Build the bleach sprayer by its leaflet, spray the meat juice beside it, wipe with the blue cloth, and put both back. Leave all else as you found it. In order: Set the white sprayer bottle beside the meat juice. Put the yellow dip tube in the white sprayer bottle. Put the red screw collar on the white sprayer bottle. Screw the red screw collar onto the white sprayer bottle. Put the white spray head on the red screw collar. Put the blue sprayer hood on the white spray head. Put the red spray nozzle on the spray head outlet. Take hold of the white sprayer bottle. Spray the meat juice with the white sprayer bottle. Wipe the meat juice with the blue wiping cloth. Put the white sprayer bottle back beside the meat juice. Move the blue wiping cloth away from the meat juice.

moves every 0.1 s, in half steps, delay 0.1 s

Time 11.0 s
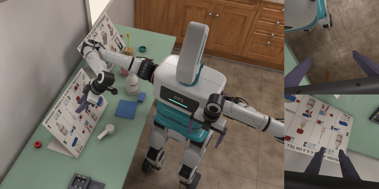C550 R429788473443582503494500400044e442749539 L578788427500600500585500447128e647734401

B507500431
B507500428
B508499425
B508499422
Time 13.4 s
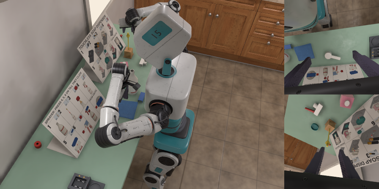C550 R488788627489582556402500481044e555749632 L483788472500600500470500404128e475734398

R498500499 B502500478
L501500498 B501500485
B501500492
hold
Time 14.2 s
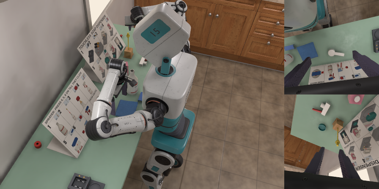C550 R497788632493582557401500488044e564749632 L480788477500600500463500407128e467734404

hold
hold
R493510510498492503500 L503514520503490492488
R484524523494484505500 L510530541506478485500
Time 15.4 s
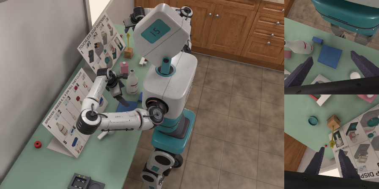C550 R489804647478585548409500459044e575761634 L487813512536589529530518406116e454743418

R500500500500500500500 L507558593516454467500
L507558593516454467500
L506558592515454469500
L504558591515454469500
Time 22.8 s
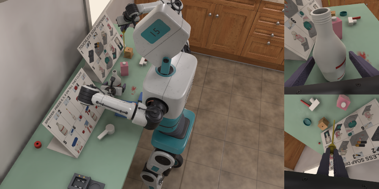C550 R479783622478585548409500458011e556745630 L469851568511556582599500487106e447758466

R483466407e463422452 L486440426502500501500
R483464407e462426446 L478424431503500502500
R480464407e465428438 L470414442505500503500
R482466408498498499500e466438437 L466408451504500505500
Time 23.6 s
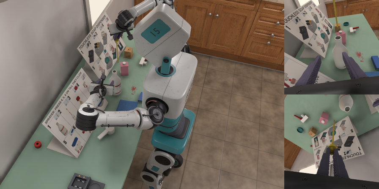C550 R471768581477585547410499456011e539718606 L456816543507552585599506488066e452744422

R485474418500498500500e474468433 L460420439504500505500
R487494442e491472447 L459438427
R493514468e498486472 L460458415
R496514488 L461484406500498500500
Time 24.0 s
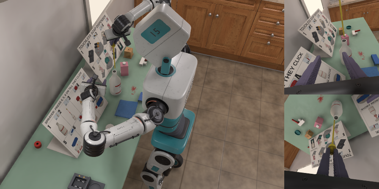C550 R467764566476585547410500456011e532710592 L447800528505550587599509489066e461754400

L462508402498498499500
L466524400495498497500
L469534402496498495500
L469538402496496495500
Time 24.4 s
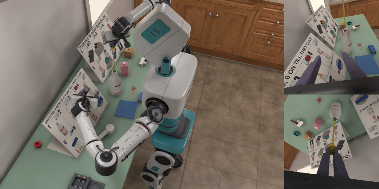C550 R467766565476585547410499456011e532710591 L439802506504551586599508491066e473765385

L469540402493496495500
L469538402
L469538402495498497500
L469538402493498495500
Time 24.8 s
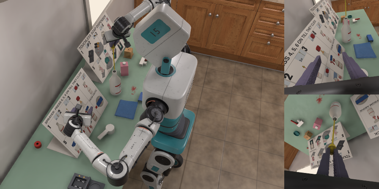C550 R467766565476585547410499456011e532710591 L432810484503553585600505493066e485772377

L467540401493498495500
L467540401493498495500
L469538402492496497500
L469538402494496498500
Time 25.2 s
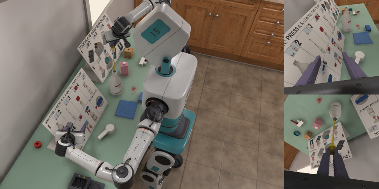C550 R467766565476585547410499456011e532710591 L425818462504556582600502494066e490774374

L466538402495496497500
L456544410491496496500
L441548424488492496500
L421552452485488497500
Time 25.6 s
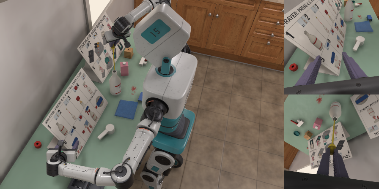C550 R467766565476585547410499456011e532710591 L417827441502560580600499498066e490774374

Re498500499 L406554480482484497500e424480542
L400550510482482497500
L398544530483482500500
L403546544481482499500
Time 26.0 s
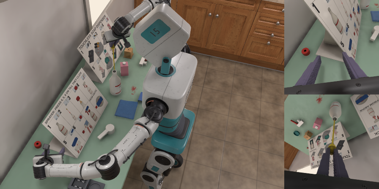C550 R467766565476585547410499456011e532710591 L397837438495569573600497509066e475771383

L402542548480480501500
L404538549482482502500
L409536546484482501500
L427530537487484501500
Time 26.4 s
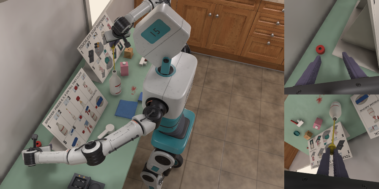C550 R467766565476585547410499456011e532710591 L377846448488577562598498522066e459772399

L449520527490490500500
L471510516494494501500
hold
hold
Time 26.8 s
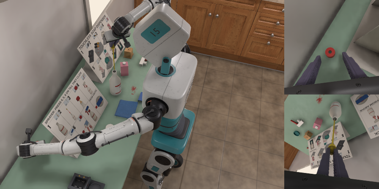C550 R467766565476585547410499456011e532710591 L368850452484581557596499528066e451775411

hold
R498514499
R497530500
R499542502
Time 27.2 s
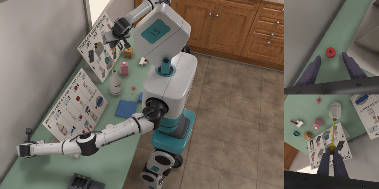C550 R467768565476585547410499456011e532710591 L368850452483581557596500529066e451775411

R500550500
R500568500e487512508
R500582500e481514506
R500588500e475520507
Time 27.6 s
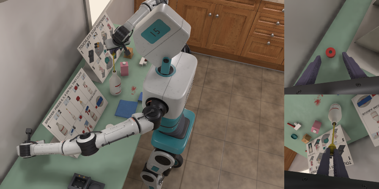C550 R467781565476585547410499456011e529713592 L368850452483581557596500529066e451774411

R498590499e471522506
R501590498e469524502
R501582498e470522501
R500562500e476518500
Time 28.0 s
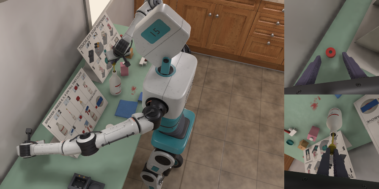C550 R467801565476585547410500456011e522717593 L368850452483581557596500529066e451774411

R500542500e484512501
R501522498
hold
R500500500498500499500
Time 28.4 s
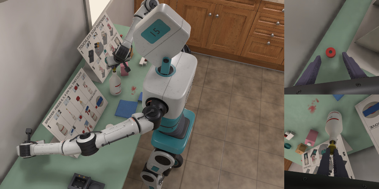C550 R467809565476585547410499456011e518721592 L368850452483581557596500529066e451774411

hold
hold
hold
R501504498502500501500
R501508498
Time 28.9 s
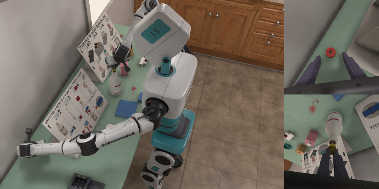C550 R467809565477586546410499456011e518721593 L368850452483581557596500529066e451774411

R500510497
R500512497
R500512500
R500510500
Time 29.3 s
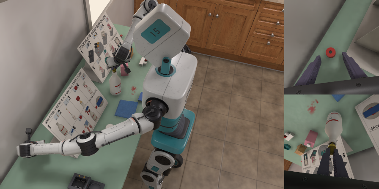C550 R467811565476585547410499456011e517721592 L368850452483581557596500529066e451774411

R500510500
R500512500
R500512500
R500508500
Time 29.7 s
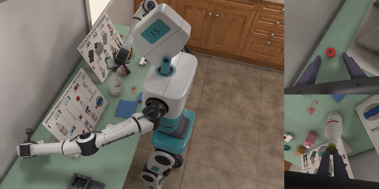C550 R467813565476585547410499456011e516722592 L368850452483581557596500529066e451774411

R501504498
hold
hold
R500500500500500500500
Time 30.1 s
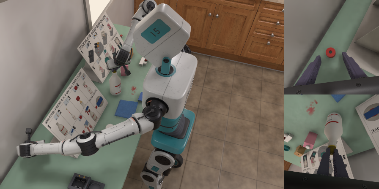C550 R467814565476585547410499456011e515723592 L368850452483581557596500529066e451774411

hold
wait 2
R500500500500500500523 L494514508500498500500
L490530517
L488540524500498500500
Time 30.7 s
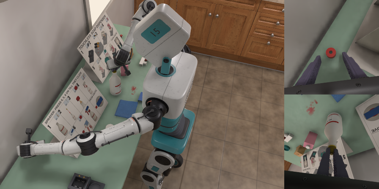C550 R467814565476585547410499456011e515723591 L367852454483581556596500529066e450775412

L489542526
L490538525500498500500
R501498498 L493530520499498502460
R505484489498500499500 L496516509499498502460
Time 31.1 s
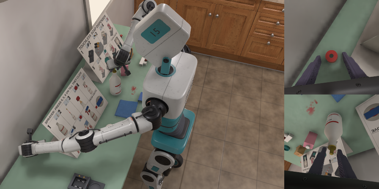C550 R467814565476585547410499456034e515723591 L365861459482581556595499530066e448782419

R511468481497500498540 L499504502500500500460
R512466476483502496540
R513474478469506492540
R510498490456510489540 L499500502500500500460
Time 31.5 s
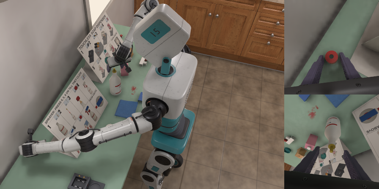C550 R469808560479589540410498457084e518721593 L364862459482581556595500531038e447783420

R504522501449512486522 L499500502500500500490
R501532506446514483500 L500500500500500500490
R501534506444514485500 L500500500500500500490
R499538509446512486500e538574574
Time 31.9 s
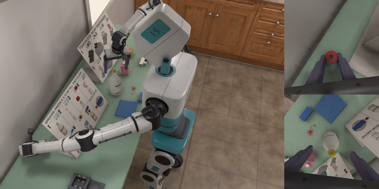C550 R470812560491600504406493468116e525732611 L364862460482581556595500530036e447783421

R498542513446512486500e539576562 L500496500
R496546519444512485500 L500478500
R495548524444512485500 L500458500
R495554528446512486500 L500452500
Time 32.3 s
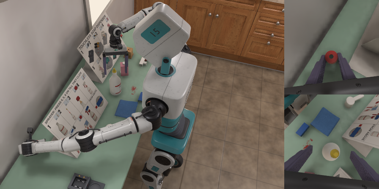C550 R470822564500593463402492480116e533749625 L364859460482581556595500531036e448782419

R494558533446512486500 L502458501
R492558536449512486500 L501476498
R492554536452510488500
R491542526463508491500 L500500500
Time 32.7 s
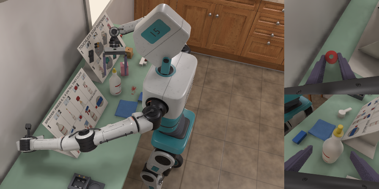C550 R468834571504570429400497491116e538768631 L364851460482581556595500531036e448776416

R494530518475506494500
R497514508487504498500
hold
R500500500
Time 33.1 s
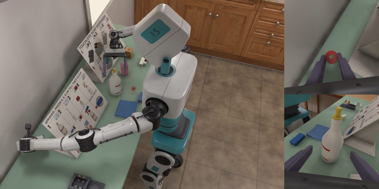C550 R467839574503557418400500496116e536778630 L364851460482581556595500531036e448776416

hold
R501502498 L503498500
R500512486 L517486490500500497500
R502522470e488500496 L533470477499498492500
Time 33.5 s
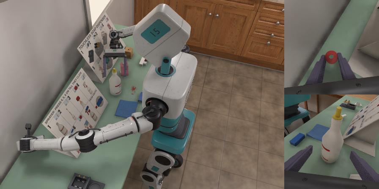C550 R467840574503557418400500496116e537778631 L365851460483581556595499530036e449776416

R502530455e491504496 L553456464498498486500
R501532450 L567446454497500483500
R503534451 L575440450496500482500
R502532455 L576436451497500480500
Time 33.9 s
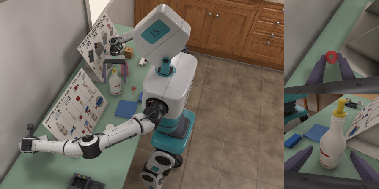C550 R468846564504557418400500495116e535780630 L377841451489583554594491532036e455768404

R503528461 L578436452497500480500
R502522470501500498460 L578436452497500480500e545492451
R500512483501500498460 L580436463496498482500
R499504494500500500460 L582438482495496487500
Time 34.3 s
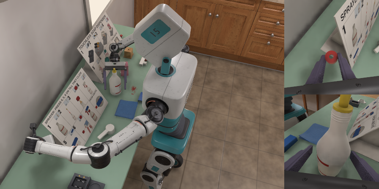C550 R468852556504557418400501495113e532782628 L394826441500586552592480534036e466763391

R500500500499500502460 L578448518493492495500
R502498501500500500460 L571460553493488503500
R500500500500500500460 L560472577494486508500
R500500500500500500460 L551480587496486512500
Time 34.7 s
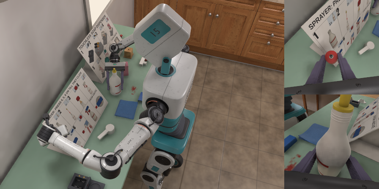C550 R468852556504557418400500495076e532783628 L410816447496588547589482542036e478765381

R500500500500500500460 L548482591498486513500
R500500500500500500490 L548482588498486513500
R500500500500500500490 L548482588495486514500
R500500500500500500490 L548482591495486514500e476462520
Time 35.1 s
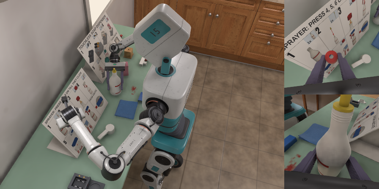C550 R468852556504557418400500495074e532783628 L421812467481588543585493552036e480766380

L548482591497486515500
L548482588497484515500
L548484588496484512500
L547484590499484509500e449420582
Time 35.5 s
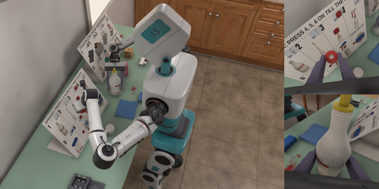C550 R468852556504557418400500495074e532782628 L431808486467587536579505562036e473755387

L546488591501482506500e453416597
L544490593504482505500e457424612
L543492594505482503500e466430623
L543492594506480502500
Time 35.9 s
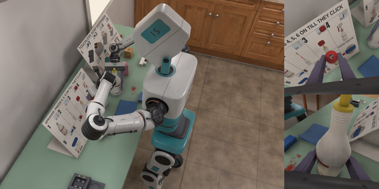C550 R468852556504557418400500495074e532783628 L442806507457585531569509571036e462737409

L543492594507480500500
L543494594507480500500
L543492594507480500500e512464631
L544492597507480500500e523470629
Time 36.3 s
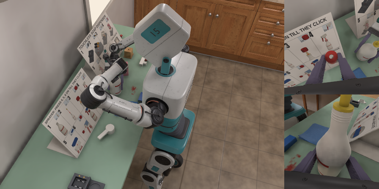C550 R468852556504557418400500495074e532782628 L451804527452584527557506582036e459726438

L542492596507480500500e531482622
L543494594507480500500
L543494594506480502500
L541496591506482502500
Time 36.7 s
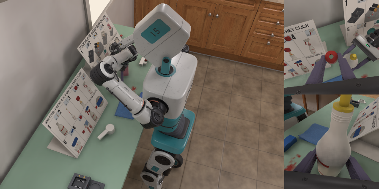C550 R468852556504557418400500495074e532782628 L461803549448582523543503590036e465721466

L534510573506486502500
L525526552504490501500
L510538527
L503540507
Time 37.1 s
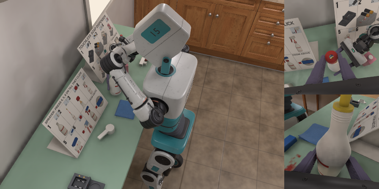C550 R468852556504557418400500495074e532782628 L468806563445581519533500594036e474725485

L500526500503500500500e488518506
hold
hold
hold
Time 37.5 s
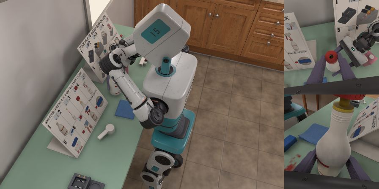C550 R468852556504557418400500495074e532782628 L468811563445581520533499594036e473728488

hold
L500504500
L499510502
L500512503e493514507
L500510503499500502500e490518507
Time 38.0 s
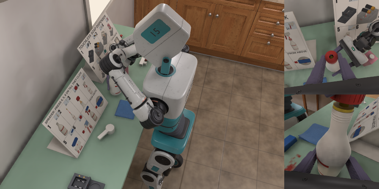C550 R468852556504557418400500495074e532783628 L468812563445581520533499594036e473728488

L500510500e492514504
L500512500e493512503
L500514500e493512503
L500512500
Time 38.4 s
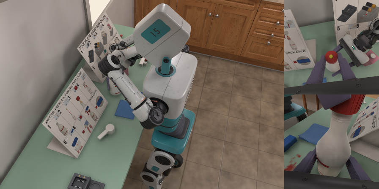C550 R468852556504557418400500495074e532783628 L468815564445581520533500594036e471732490

L500510500
L500510500
L500508500
hold
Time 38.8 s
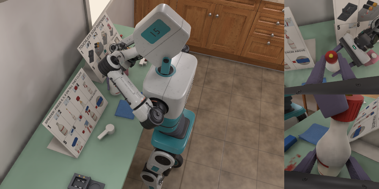C550 R468852556504557418400500495074e532783628 L468816563444581520533500594036e470733490

hold
L500500500
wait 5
L500500500500500500520
hold
hold
hold
hold
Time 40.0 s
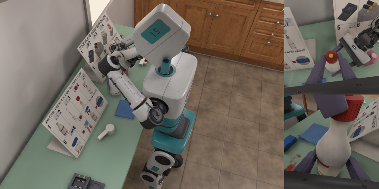C550 R468852556504557418400500495074e532783628 L468816563444581520533500594049e470733490

hold
L500502500501494496500
L500502500503484490500
L498502499504472483500
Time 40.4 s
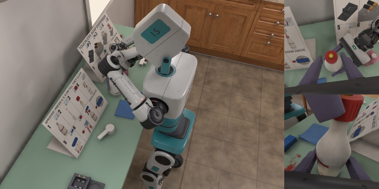C550 R468852556504557418400500495074e532783628 L468816563445581519531499595056e470733490

L498502496506462477500
L500504497507456473500
L500504497505452472500
L500504497505450472500
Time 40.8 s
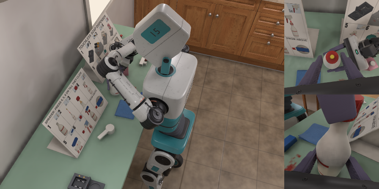C550 R468852556504557418400500495074e532783628 L467817563455589509504492600056e468737491

L500502500508450471500
L500502500508450471500
L500502500506450470500
L502502501506452470500
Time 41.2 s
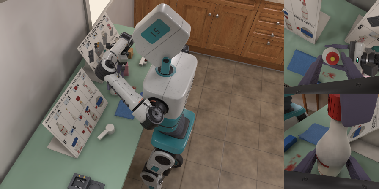C550 R468852556504557418400500495074e532783628 L467817563475597500464491593056e465742491

L502500504507454473500
L502500504506462477500
L500500503504472483500
L500500500503482490460
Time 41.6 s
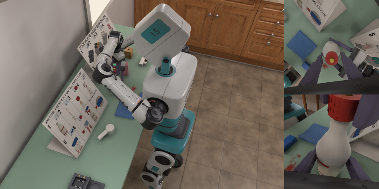C550 R468852556504557418400500495074e532783628 L468818563496600499434498575056e462746489

L500500500501492496460
L500500500500498500460
hold
L500500500500502500460
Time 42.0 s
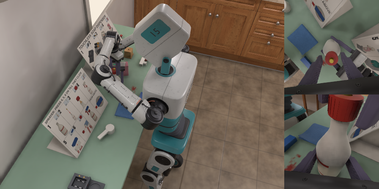C550 R468852556504557418400500495074e532783628 L468818563500600500428500569055e461747489

L500500500500502500464
hold
hold
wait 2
L500502500500544500500
